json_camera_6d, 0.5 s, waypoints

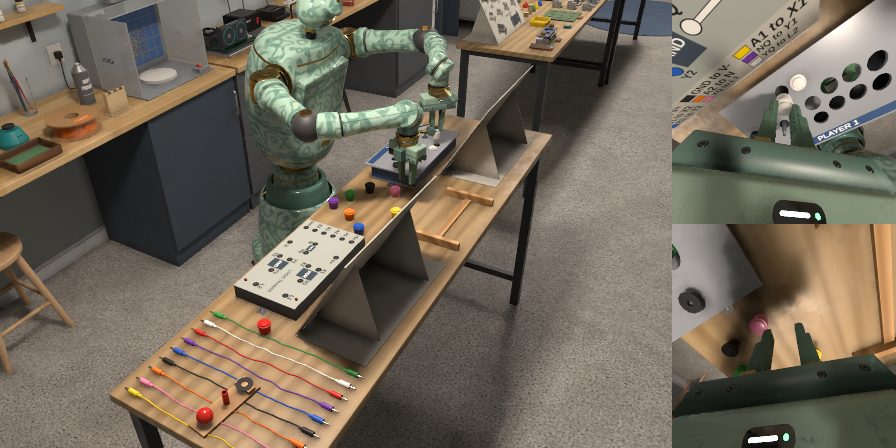R 216 -141 1885, 5 82 56, 67 39 -63, 30. L 337 -323 2078, 4 82 57, -98 14 -14, 17. Base. Camera 1035, -5 -83 -56
{"right": {"position": [0.216, -0.141, 1.885], "rotation": [0.736, -0.414, 0.535, 0.674, 0.387, -0.629], "gripper": 0.030}, "left": {"position": [0.337, -0.323, 2.078], "rotation": [0.196, 0.550, -0.812, -0.980, 0.142, -0.141], "gripper": 0.017}, "base": [0.000, 0.000, 0.000]}

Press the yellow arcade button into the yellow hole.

{"right": {"position": [0.175, -0.077, 1.822], "rotation": [0.738, -0.412, 0.534, 0.673, 0.389, -0.629], "gripper": 0.030}, "left": {"position": [0.338, -0.309, 2.086], "rotation": [0.196, 0.545, -0.815, -0.980, 0.141, -0.141], "gripper": 0.000}, "base": [0.000, 0.000, 0.000]}
